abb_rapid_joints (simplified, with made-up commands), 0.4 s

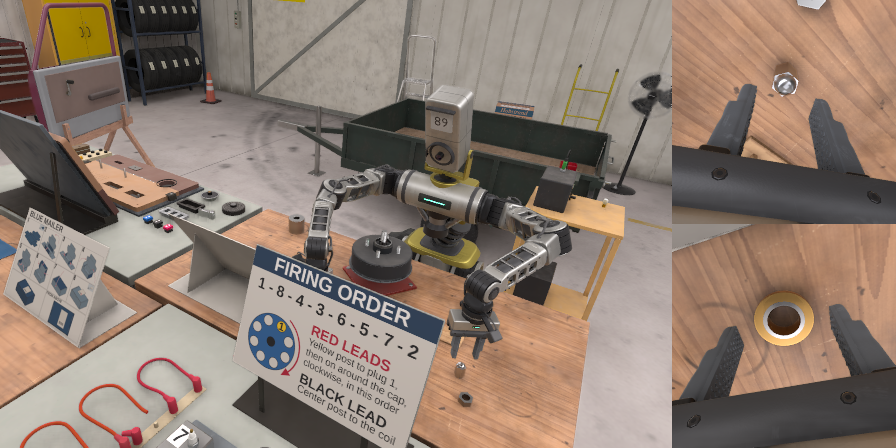R joints 96 13 -109 46 -73 82 121, 600 -147 37, 0 0 -100, -100 2 0, 72. L joints 110 37 -120 66 -68 81 56, 557 290 81, 0 0 -100, 54 -84 0, 45. Torso joints 320. Base. Camera 1434 422 865, -75 -46 -47, -55 83 6
T_ROB_R: MoveAbsJ [96.5,13.4,-109.4,45.5,-72.8,82.0,121.0], v10, fine, tool0;
T_ROB_R: g_MoveTo 71.6;
T_ROB_L: MoveAbsJ [109.7,36.7,-120.1,66.1,-68.1,80.8,56.0], v10, fine, tool0;
T_ROB_L: g_MoveTo 44.7;
Set_torso [320.4];
Set_base [0.0,0.0,0.0];

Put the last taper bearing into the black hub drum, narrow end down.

T_ROB_R: MoveAbsJ [95.2,13.3,-109.7,45.4,-73.3,80.7,121.0], v40, fine, tool0;
Set_base [0.1,0.0,0.0];
